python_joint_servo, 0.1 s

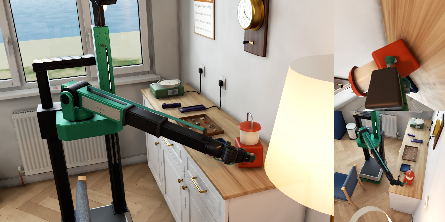R joints -46 78 169 211 68 -63 -1, 576 764 86, -32 85 -42, 15 -39 -91, 40. Torso joints 691. Camera 1834 -7 893, -90 25 -36, 29 96 -5
arm.servo_j([-0.795, 1.356, 0.169, 0.211, 1.190, -1.092, -0.023])
arm.gripper.move(0.040)
torso.move(0.691)

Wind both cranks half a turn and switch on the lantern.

arm.servo_j([-0.809, 1.353, 0.167, 0.209, 1.192, -1.079, -0.020])
